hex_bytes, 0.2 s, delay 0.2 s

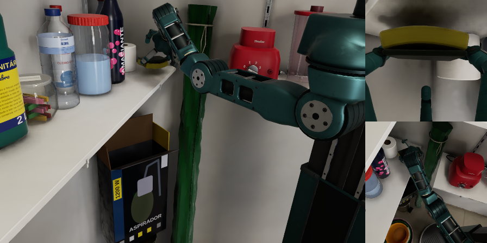R -107 245 1162, -50 55 67, -86 -41 -31, 96, tips 0 -62 152, 49 28 152, -44 25 153. Camera 1502, 2 42 91, 100 -5 0

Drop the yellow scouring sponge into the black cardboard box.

8C87D764A88F735759729800800800800800800800800800
